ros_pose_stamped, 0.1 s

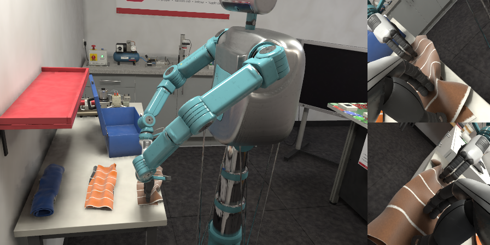R 384 -71 18, 0 2 -100, 11 99 2, 42, tips 15 19 124, 21 75 125, 4 76 125. L 402 120 17, -1 -2 -100, 10 99 -2, 42, tips 15 -19 124, 21 -75 125, 4 -76 125. Base. Camera 512 1192 768, -20 -91 -37, -98 19 6
right_pose: {position: {x: 0.3835, y: -0.0714, z: 0.0181}, orientation: {x: -0.053, y: -0.999, z: -0.009, w: 0.001}}
right_gripper: {position: 0.0415}
right_thumb: {thumb_x: 0.0146, thumb_y: 0.0189, thumb_z: 0.1238}
right_index: {index_x: 0.0210, index_y: 0.0753, index_z: 0.1251}
right_middle: {middle_x: 0.0042, middle_y: 0.0756, middle_z: 0.1252}
left_pose: {position: {x: 0.4017, y: 0.1198, z: 0.0174}, orientation: {x: -0.050, y: -0.999, z: 0.010, w: 0.002}}
left_gripper: {position: 0.0416}
left_thumb: {thumb_x: 0.0151, thumb_y: -0.0188, thumb_z: 0.1241}
left_index: {index_x: 0.0211, index_y: -0.0750, index_z: 0.1250}
left_middle: {middle_x: 0.0044, middle_y: -0.0758, middle_z: 0.1251}
base: {forward: 0.0000, left: 0.0000, turn_left: 0.000}

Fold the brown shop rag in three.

right_pose: {position: {x: 0.3835, y: -0.0713, z: 0.0137}, orientation: {x: -0.053, y: -0.999, z: -0.009, w: 0.001}}
right_gripper: {position: 0.0417}
right_thumb: {thumb_x: 0.0147, thumb_y: 0.0187, thumb_z: 0.1238}
right_index: {index_x: 0.0209, index_y: 0.0754, index_z: 0.1250}
right_middle: {middle_x: 0.0038, middle_y: 0.0755, middle_z: 0.1251}
left_pose: {position: {x: 0.4018, y: 0.1198, z: 0.0136}, orientation: {x: -0.050, y: -0.999, z: 0.010, w: 0.002}}
left_gripper: {position: 0.0418}
left_thumb: {thumb_x: 0.0153, thumb_y: -0.0191, thumb_z: 0.1242}
left_index: {index_x: 0.0211, index_y: -0.0756, index_z: 0.1250}
left_middle: {middle_x: 0.0045, middle_y: -0.0758, middle_z: 0.1250}
base: {forward: 0.0001, left: 0.0000, turn_left: 0.000}
